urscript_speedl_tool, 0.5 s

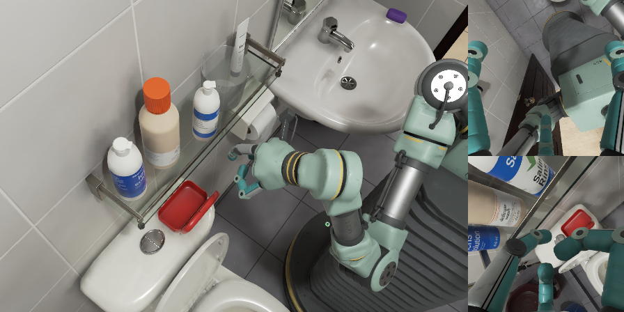R 80 779 405, -60 66 45, 61 74 -28, 9, tips 0 0 146, 16 9 109, -17 10 108. L 553 450 113, 0 100 0, -81 0 59, 142, tips 0 82 147, 71 -41 147, -71 -41 147. Camera 1955, 9 88 46, 100 -10 0

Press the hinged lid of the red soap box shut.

speedl(in_tool([-0.061, 0.177, 0.139, 0.03, 0.00, 0.14]), a=5) # right
rq_move(237) # right
set_thumb([0.000, 0.000, 0.000]) # right
set_index([0.000, 0.000, 0.000]) # right
set_middle([0.000, 0.000, 0.000]) # right
speedl(in_tool([0.000, -0.001, 0.000, 0.00, 0.00, 0.00]), a=5) # left
rq_move(0) # left
set_thumb([0.000, 0.000, 0.000]) # left
set_index([0.000, 0.000, 0.000]) # left
set_middle([0.000, 0.000, 0.000]) # left
